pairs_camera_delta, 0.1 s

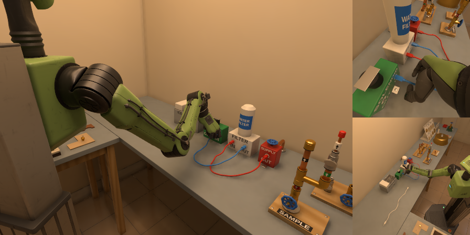R 180 87 1047, 5 62 78, 65 58 -50, 14, tips 17 26 107, 17 68 108, 6 43 74, -10 40 66. Base. Camera 567, 0 -92 -40

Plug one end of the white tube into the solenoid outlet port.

position x=-15 y=-13 z=-17 rotation rx=+0.2 ry=+0.3 rz=-0.6 grip=+1 thumb thumb_x=+0 thumb_y=+0 thumb_z=+0 index index_x=+0 index_y=+0 index_z=+0 middle middle_x=+0 middle_y=+0 middle_z=+0 ring ring_x=+0 ring_y=+0 ring_z=+0 | base forward=+0 left=+0 turn_left=+0.0
